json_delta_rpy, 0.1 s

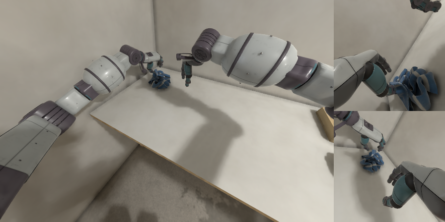R 850 8 159, 7 2 -100, 96 26 8, 52, tips 21 22 153, 30 94 155, 6 94 155. L 1018 231 137, 55 4 -83, -66 63 -40, 49, tips 21 -23 153, 30 -93 155, 6 -93 155. Base. Head 10 45. Camera 241 14 501, 70 12 -71, 17 -98 0

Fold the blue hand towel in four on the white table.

{"right": {"grip": 0.43}, "left": {"position": {"x": 4.8, "y": 0.6, "z": -6.7}}}
